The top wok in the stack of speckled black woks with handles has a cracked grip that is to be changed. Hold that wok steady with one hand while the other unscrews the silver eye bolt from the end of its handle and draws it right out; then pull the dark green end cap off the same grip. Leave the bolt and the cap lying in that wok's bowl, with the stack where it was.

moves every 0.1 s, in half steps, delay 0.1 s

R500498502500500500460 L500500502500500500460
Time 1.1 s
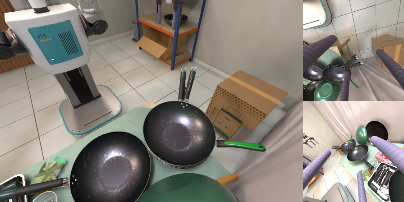C547 R343570273599515504508470405116e306502346 L523569460500600500579500561116e428491438

R515504505498504498460 L502500502498500500460
R541514511497508495460 L502502500498502502460
R566524517497512493460e549494501 L506506499495502503500
R582532518498518491479e561496502 L511512498491502502460
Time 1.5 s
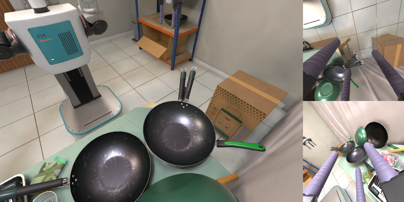C547 R349572274599512500504468405065e308501346 L523570459500600499580501561080e429490438

R592538521500522492500e567496505 L513516497487504503470
R599540524502524490500e568498507 L516516493485506503500
R603540527508524492500e570500508 L520520492483508504500
R605540526513526495500e571500514 L523524489478508505500
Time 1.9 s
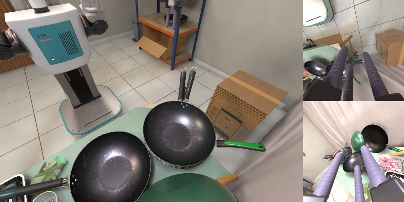C547 R370581278598505483486470406056e322500347 L526573458497599489582509557046e434489443

R605540526519526498500e571498520 L525528487474510506500
R604542528525524499500e574498527 L528530486472510506500
R604542530533524501500e578496536 L528530486472510506500
R602544529542524505500e581494551 L528528486472510506500
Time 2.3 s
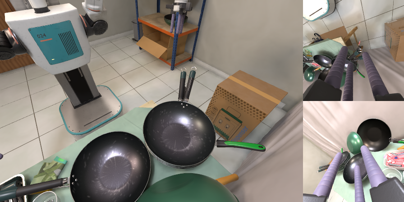C547 R393591284594508466468486406056e337500351 L532580454490595471585523548046e445489454

R604542532547524509500e584490566 L528528486472510504500
R604540532551524509500e581492576 L528530486470510504500
R600538531553522512500e575496578 L526528485473510502500
R596538530550520515500e565500574 L524526485475508503500
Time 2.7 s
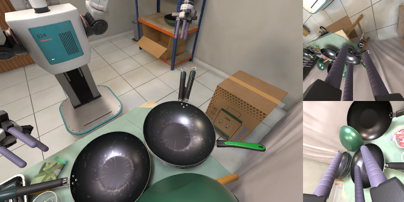C547 R417601290586528457451517414056e354498364 L539587451483587453587536535046e458492466

R586534528541518517500e553502565 L520522482477506503500
R574530525531514519500e537504547 L518520484479506501500
R567526523526510520500e517502524 L516518485480506499500
R560524524519504525500e502500502 L516520485482504500500
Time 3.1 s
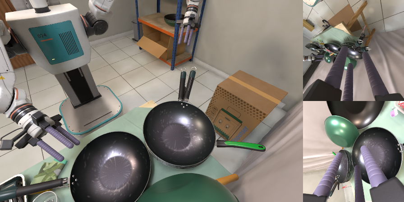C547 R436608296575551458439532428056e365498378 L544593447479577440588542523046e468498476

R556526525510498529500e500504492 L516522483482504500500
R552526522504494530500 L516522483481504502500
R549524521500490529500e489510459 L516520483484504500500
R545520520494486525500e474510435 L516518485484504500500
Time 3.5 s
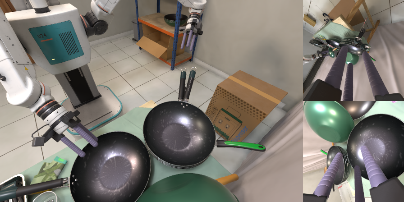C547 R449615302563568464434524429056e366499378 L548598444476568431588546514046e476505483

R543518518490482524500 L514518483484504500500
R547516517486478526500 L517524481482504500500
R553510512484476527500 L521528478480504499500
R554508508482474525500 L523528479478504499500
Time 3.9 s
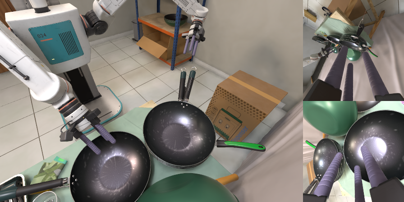C547 R460619305554577466442504418056e360502363 L552603440473558423588547505046e484514488

R554510508482472525500 L521526478478502499500
R554514516484468525500 L519524482480502499500
R553518518486466526500 L518522484482502500500
R556522517488464526500 L516518485484502500500
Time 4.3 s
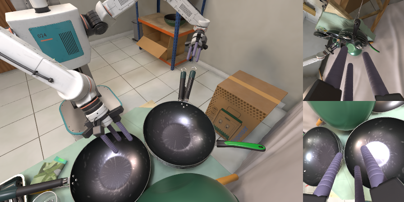C547 R472621308546582467463484408056e361514349 L558610435470545416588547495046e492527494

R557522521488464526500 L513514489486502499500e524552503
R552522522490464524500 L508512490488500499500e519542498
R547518521491466521500 L504508493492500500500
R537514519494472517500 L501502496494500499500
